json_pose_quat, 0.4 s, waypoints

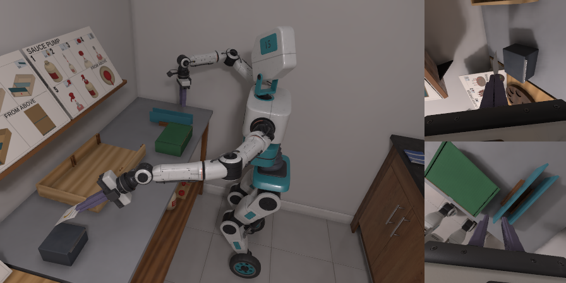R 540 -152 197, 0 0 -100, 55 -84 0, 33. L 624 745 196, 77 39 -50, -53 -3 -85, 0. Base. Camera 86 1314 972, 14 -82 -56, -97 -22 8
{"right": {"position": [0.540, -0.152, 0.197], "rotation": [0.000, -0.958, -0.286, 0.001], "gripper": 0.033}, "left": {"position": [0.624, 0.745, 0.196], "rotation": [0.450, -0.686, 0.529, -0.217], "gripper": 0.000}, "base": [0.000, 0.000, 0.000]}

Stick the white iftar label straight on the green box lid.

{"left": {"position": [0.602, 0.597, 0.207], "rotation": [0.451, -0.680, 0.534, -0.219]}}
